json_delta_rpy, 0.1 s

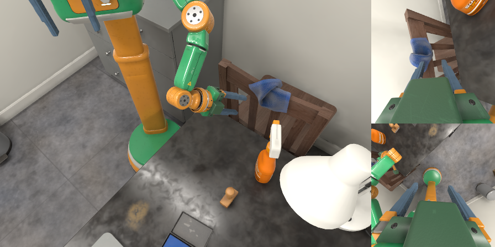R 329 10 1255, 0 0 -100, 0 -100 0, 80. L 337 387 921, -24 78 -58, 34 -50 -80, 45. Camera 825 238 1576, -56 -3 -83, 8 99 -8

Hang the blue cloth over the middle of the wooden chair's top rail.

{"done": true}
